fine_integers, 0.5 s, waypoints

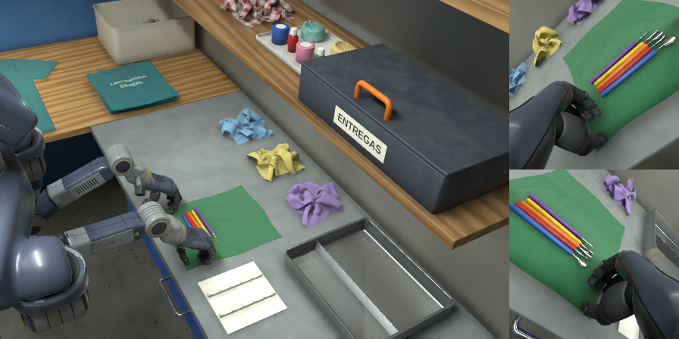R 443 83 15, -2 0 -100, 99 11 -2, 26, tips 15 27 125, 21 67 125, 4 68 125, -12 68 122, -27 70 109. L 435 297 15, -2 0 -100, -100 5 2, 25, tips 15 -27 124, 21 -67 125, 4 -68 125, -12 -68 122, -28 -70 110. Base. Camera 99 -885 1126, 37 69 -62, 89 -44 4
44276,8261,1485,-20916,-23281,236,2575,1502,2656,12461,2091,6708,12508,414,6753,12487,-1222,6756,12184,-2742,6968,10941,43480,29739,1541,21529,-22698,-220,2510,1496,-2729,12437,2094,-6695,12546,416,-6782,12549,-1241,-6775,12168,-2756,-6968,10950,0,0,0

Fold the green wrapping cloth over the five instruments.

44559,8197,1089,-20924,-23090,485,799,1512,3679,12459,2093,5744,12575,415,5927,12545,-1223,5628,12190,-2744,5915,10943,43782,29767,1188,21416,-22575,-396,667,1505,-3755,12481,2094,-5656,12579,416,-5823,12565,-1241,-5816,12171,-2768,-5877,10953,1,0,1
